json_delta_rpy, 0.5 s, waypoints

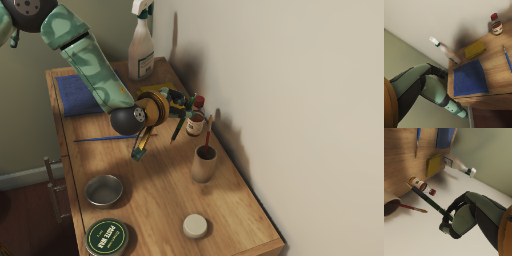R 500 -413 210, 76 -53 -38, 57 82 0, 0, tips 14 29 90, 16 46 91, 5 37 53. L 411 -5 241, 0 0 -100, -100 0 0, 81, tips 13 10 103, 18 -89 104, 3 -89 105. Camera 21 -690 657, 64 36 -68, 58 -80 12

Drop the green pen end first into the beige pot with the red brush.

{"right": {"position": {"x": 17.8, "y": -39.7, "z": -0.6}, "rotation": {"roll": -12.7, "pitch": -18.3, "yaw": 1.6}, "thumb": {"thumb_x": 1.2, "thumb_y": 7.7, "thumb_z": -3.7}, "index": {"index_x": 1.3, "index_y": -7.6, "index_z": -4.3}, "middle": {"middle_x": 0.0, "middle_y": 0.0, "middle_z": -0.1}}, "left": {"position": {"x": -0.1, "y": 0.0, "z": 0.0}}}
